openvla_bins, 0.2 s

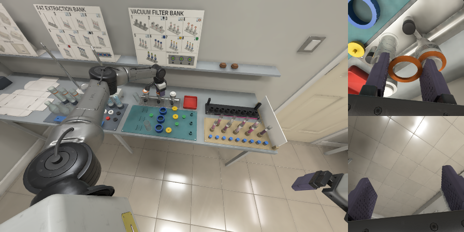R 329 194 248, 0 58 81, 57 67 -48, 94. L -100 -177 869, 0 58 81, -53 -69 49, 46. Head 55 54. Camera 1513, 0 -58 -81

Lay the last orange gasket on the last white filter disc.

128 128 128 128 128 128 255 162 120 134 128 128 128 121 128 128
